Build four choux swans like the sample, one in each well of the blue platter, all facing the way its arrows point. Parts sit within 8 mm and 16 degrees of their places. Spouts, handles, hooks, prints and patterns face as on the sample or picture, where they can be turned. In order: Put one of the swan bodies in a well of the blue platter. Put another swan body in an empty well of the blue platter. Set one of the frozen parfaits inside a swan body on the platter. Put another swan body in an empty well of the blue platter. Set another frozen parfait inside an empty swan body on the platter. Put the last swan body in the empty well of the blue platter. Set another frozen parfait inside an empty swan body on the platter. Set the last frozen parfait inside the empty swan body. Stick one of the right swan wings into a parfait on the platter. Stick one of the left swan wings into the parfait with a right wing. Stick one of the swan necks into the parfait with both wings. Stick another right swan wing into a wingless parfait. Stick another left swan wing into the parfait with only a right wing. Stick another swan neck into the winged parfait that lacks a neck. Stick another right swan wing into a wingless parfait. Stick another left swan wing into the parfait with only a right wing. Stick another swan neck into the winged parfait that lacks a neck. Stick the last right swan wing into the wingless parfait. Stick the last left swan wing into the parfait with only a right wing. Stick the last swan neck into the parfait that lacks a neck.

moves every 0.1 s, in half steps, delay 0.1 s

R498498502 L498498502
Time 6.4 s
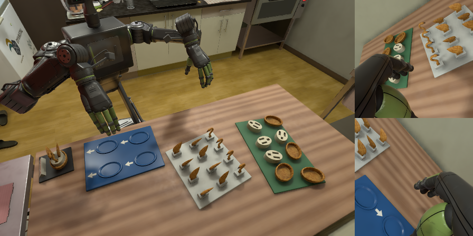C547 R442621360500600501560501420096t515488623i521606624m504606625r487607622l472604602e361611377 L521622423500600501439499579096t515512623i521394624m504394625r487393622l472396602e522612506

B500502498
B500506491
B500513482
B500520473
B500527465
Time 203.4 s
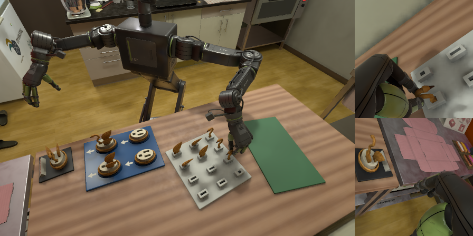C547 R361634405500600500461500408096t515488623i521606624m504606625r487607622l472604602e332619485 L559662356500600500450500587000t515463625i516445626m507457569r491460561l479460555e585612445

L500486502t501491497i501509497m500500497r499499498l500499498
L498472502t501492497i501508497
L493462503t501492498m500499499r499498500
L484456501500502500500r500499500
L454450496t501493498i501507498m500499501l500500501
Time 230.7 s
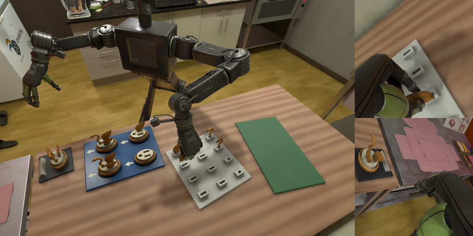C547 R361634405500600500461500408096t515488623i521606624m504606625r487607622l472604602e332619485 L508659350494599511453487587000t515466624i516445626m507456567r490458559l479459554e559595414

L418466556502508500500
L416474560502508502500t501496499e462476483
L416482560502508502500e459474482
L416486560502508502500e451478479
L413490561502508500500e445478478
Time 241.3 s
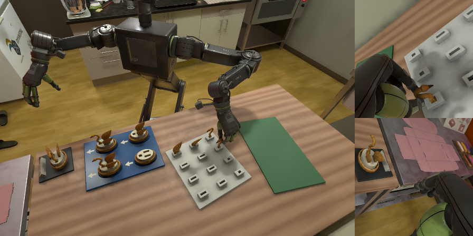C547 R361634405500600500461500408096t515488623i521606624m504606625r487607622l472604602e332619485 L551663371500600500451500587000t515463625i516442626m507457574r490460566l479461559e588616452

Lt501493497i501507497m500500497r500500497l500499498
Ll501500497
Lt501490497i502509497m500500497r500500497l501500497
Lm500500497r500500497l501500498
Lm500500497l500500498
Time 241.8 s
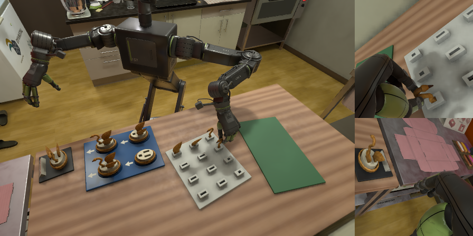C547 R361634405500600500461500408096t515488623i521606624m504606625r487607622l472604602e332619485 L551663371500600500451500587000t515462624i516444625m507457571r490460563l479461556e588616452

Lm500500497r500500497l500500498
hold
L500490502t501492498m500500497r499499498l500499498
L500478502i500508498m500499498l500499499
L497468504t500493498r499498499
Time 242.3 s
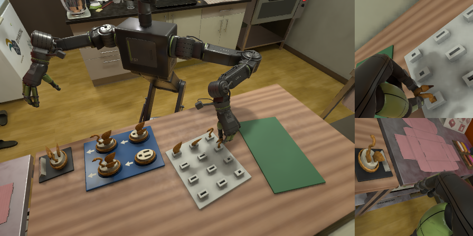C547 R361634405500600500461500408096t515488623i521606624m504606625r487607622l472604602e332619485 L551662371500600500451500587000t515462625i517444626m506456567r490460559l479460553e588616452

L491460502t501493498i501507498r500499500
L472452497500502500500m500500501l500500501
L445446492r500500501
L419448489500504500500t501494498
L401454488500504500500m500500501
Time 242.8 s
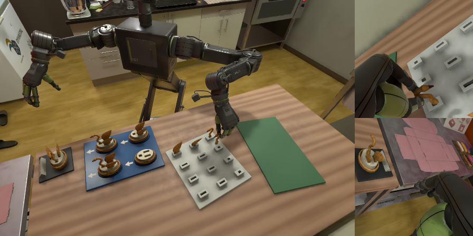C547 R361634405500600500461500408096t515488623i521606624m504606625r487607622l472604602e332619485 L545651370500600500451500587000t515462625i516443626m506456566r490458559l478460554e586612446

L392464488500504500500r500500501e453432424
L390470492500504500500l501500501e444430427
L391474496500504500500e439438432
L390480502500504502500e433448435
L389482508500504502500e426450440
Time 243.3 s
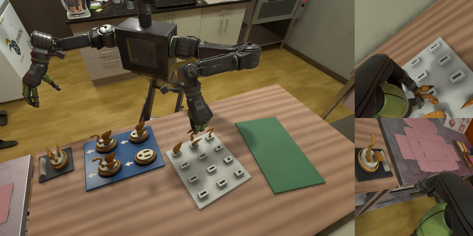C547 R361634405500600500461500408096t515488623i521606624m504606625r487607622l472604602e332620485 L516642367500600500455500589000t515462625i516444626m506456567r490458560l479460555e572595427

L389486516500506500500e421454445
L390488522500506500500e416462448
L391490527500504502500e415466454
L394494533500504502500e412470459
L395496540500506500500e409476465
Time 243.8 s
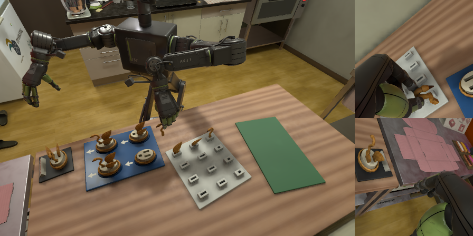C547 R361634405500600500461500408096t515488623i521606624m504606625r487607622l472604602e332619485 L486639371500600499458501591000t515462625i516444626m506456567r490458560l479460555e550583412

L399502542e406480470
L400510545502504502500e403484476
L415524539500504502500
L440544530500504500500
L466550518
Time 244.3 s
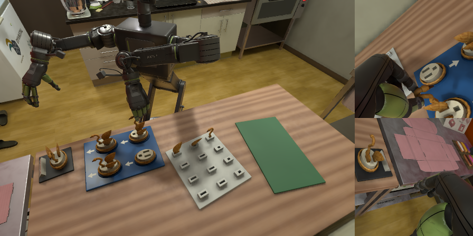C547 R361634405500600500461500408096t515488623i521606624m504606625r487607622l472604602e332619485 L459641382500600499462501593000t515462625i516444626m506456567r490458560l479460555e525578405

L488544508500502502500
L502528502
hold
hold
L502498502
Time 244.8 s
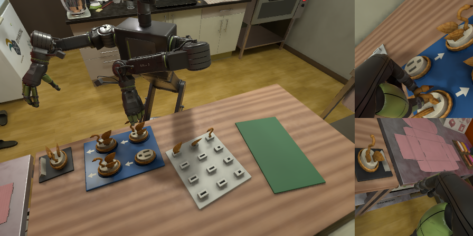C547 R361634405500600500461500408096t515488623i521606624m504606625r487607622l472604602e332619485 L454651384500600499463501593000t515462625i516444626m506456567r490458560l479460555e519583402

hold
L502500500
L504502499496496499500
L504502499494494501500
L504504501494494501500
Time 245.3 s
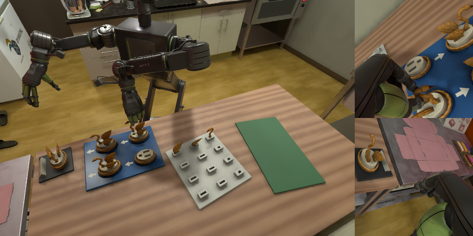C547 R361634405500600500461500408096t515488623i521606624m504606625r487607622l472604602e332619485 L454651384500600498462502593000t515462625i516444626m506456567r490458560l479460555e518583402

L504506503496496499500
L502508502498498500500
L502506500
L502506500
L502504500
